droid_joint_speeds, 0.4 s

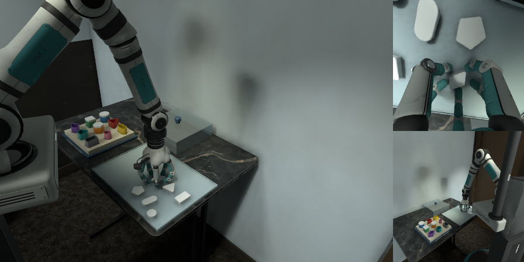R joints -14 39 123 0 18 -57, 464 101 775, 0 0 -100, 32 95 0, 50, tips 0 -33 146, 31 -10 146, 20 27 146, -19 27 146, -31 -10 147. Torso joints 681. Base. Camera 255 -662 1455, 37 77 -51, 91 -41 4

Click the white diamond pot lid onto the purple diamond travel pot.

[0.00, 0.01, -0.01, 0.00, 0.00, 0.00, 0.76, 0.000, 0.012, 0.000, -0.010, 0.005, 0.000, -0.006, -0.009, 0.000, 0.005, -0.008, 0.000, 0.012, 0.004, 0.000, 0.000, 0.000, 0.000, 0.000]
